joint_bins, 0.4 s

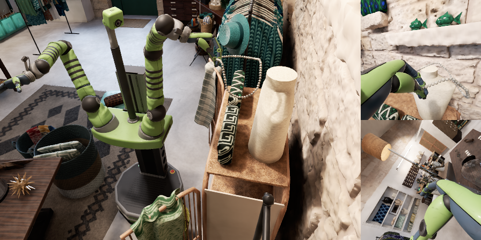R joints -22 -29 2 123 89 -37 -8, 505 -283 762, 91 42 -1, 41 -89 -17, 118, tips 15 -28 141, 23 110 144, 6 110 144. L joints 61 -22 31 66 121 -85 -98, 265 634 867, 26 52 -81, 56 -77 -31, 0, tips 14 -40 147, 23 -43 144, 5 -41 144. Torso joints 585. Camera 1180 779 1375, -71 -25 -66, -27 96 -7

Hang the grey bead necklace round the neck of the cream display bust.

128 128 128 128 128 128 128 255 128 128 128 128 128 128 128 128 128 160 154 168 94 85 113 170 0 128 128 128 128 128 128 128 128 128 128
